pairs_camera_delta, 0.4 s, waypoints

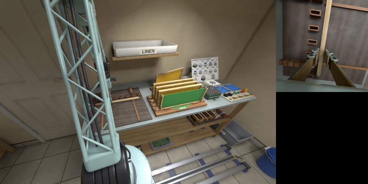R -260 74 859, 0 80 60, 25 58 -77, 24. Base. Head -106 37. Camera 629, 0 -80 -60

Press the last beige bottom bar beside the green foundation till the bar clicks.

position x=+0 y=+7 z=+6 rotation rx=+0.1 ry=+0.0 rz=+0.0 | base forward=+0 left=+0 turn_left=+0.0
